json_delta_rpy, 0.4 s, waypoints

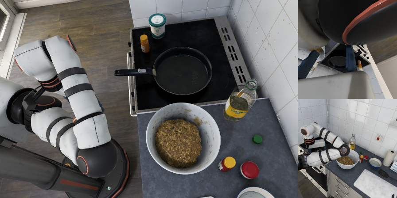R 150 -212 311, 0 0 -100, 0 100 0, 96. Camera -3 -595 860, 39 26 -88, 40 -91 -9

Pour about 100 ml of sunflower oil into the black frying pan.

{"arm": {"position": {"x": 0.4, "y": -0.3, "z": -39.7}}}
